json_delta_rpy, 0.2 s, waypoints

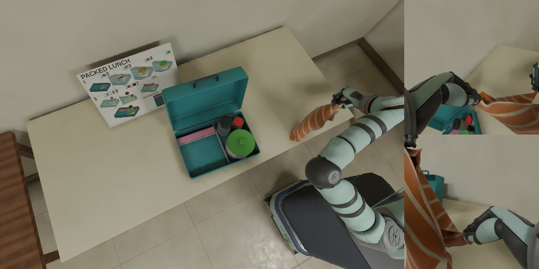R 542 -50 951, 11 70 -71, 98 2 18, 0, tips 12 33 105, 18 41 105, 4 41 106. L 530 72 1115, 11 3 -99, -99 -4 -11, 0, tips 12 -38 105, 19 -41 105, 4 -38 105. Base. Camera 434 729 1823, 27 -18 -95, -44 -90 5

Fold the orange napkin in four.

{"right": {"position": {"x": -8.1, "y": -11.4, "z": 18.7}, "rotation": {"roll": -6.1, "pitch": -0.4, "yaw": 4.3}, "thumb": {"thumb_x": 2.8, "thumb_y": 16.7, "thumb_z": -5.8}, "index": {"index_x": -1.0, "index_y": -8.4, "index_z": -3.4}, "middle": {"middle_x": 0.1, "middle_y": -6.1, "middle_z": -3.1}}, "left": {"position": {"x": -7.2, "y": 8.3, "z": -0.9}, "rotation": {"roll": 0.2, "pitch": 1.0, "yaw": -5.0}, "thumb": {"thumb_x": 2.2, "thumb_y": -12.9, "thumb_z": -4.8}, "index": {"index_x": -2.5, "index_y": 9.0, "index_z": -4.0}, "middle": {"middle_x": -0.3, "middle_y": 3.5, "middle_z": -1.5}}, "base": {"forward": 0.0, "left": -0.1, "turn_left": 0.0}}
